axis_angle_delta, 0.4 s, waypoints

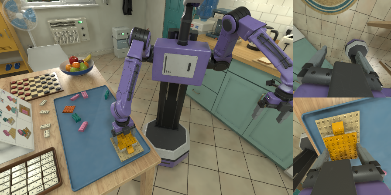R 537 -239 51, -2 1 -100, 66 -75 -2, 89. L 439 408 241, 1 0 -100, 0 -100 0, 94. Base. Camera 1012 -56 720, -78 -12 -62, -18 98 3

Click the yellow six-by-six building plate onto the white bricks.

right position: 0.0 0.0 -1.7; rotation: -0.78 -0.63 0.00 1.1; gripper: 7.7
left position: 0.4 -0.1 -0.1; rotation: 0.37 0.93 0.01 0.3
base: 0.0 0.0 0.0
